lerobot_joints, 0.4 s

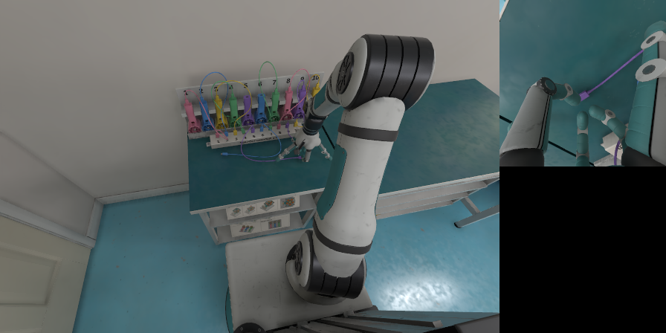R joints 18 29 113 0 38 -9, 522 -149 32, 0 0 -100, 99 -14 0, 21, tips 0 -19 132, 113 -36 129, 11 15 133, -11 15 132, -111 -36 131. Torso joints 622. Base. Head -10 56. Camera 12 174 756, 55 -10 -83, -17 -99 0
{"j1.pos": 17.8, "j2.pos": 28.8, "j3.pos": 113.3, "j4.pos": -0.3, "j5.pos": 37.6, "j6.pos": -9.3, "grip.pos": 13, "thumb_x.pos": 0.0, "thumb_y.pos": -18.6, "thumb_z.pos": 132.4, "index_x.pos": 113.1, "index_y.pos": -36.4, "index_z.pos": 128.8, "middle_x.pos": 10.8, "middle_y.pos": 14.8, "middle_z.pos": 132.7, "ring_x.pos": -10.7, "ring_y.pos": 14.6, "ring_z.pos": 132.4, "little_x.pos": -111.1, "little_y.pos": -35.6, "little_z.pos": 130.9, "t1.pos": 621.8, "forward.pos": 0.0, "left.pos": 0.0, "turn_left.pos": 0.0, "pan.pos": -9.8, "tilt.pos": 55.8}

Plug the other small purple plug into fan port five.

{"j1.pos": 17.6, "j2.pos": 30.4, "j3.pos": 112.3, "j4.pos": 0.3, "j5.pos": 37.7, "j6.pos": -10.5, "grip.pos": 13, "thumb_x.pos": 0.0, "thumb_y.pos": -19.2, "thumb_z.pos": 132.4, "index_x.pos": 112.9, "index_y.pos": -36.3, "index_z.pos": 129.0, "middle_x.pos": 10.4, "middle_y.pos": 14.5, "middle_z.pos": 132.4, "ring_x.pos": -10.8, "ring_y.pos": 14.7, "ring_z.pos": 132.6, "little_x.pos": -114.2, "little_y.pos": -36.6, "little_z.pos": 127.7, "t1.pos": 621.8, "forward.pos": 0.0, "left.pos": 0.0, "turn_left.pos": 0.0, "pan.pos": -9.9, "tilt.pos": 55.7}
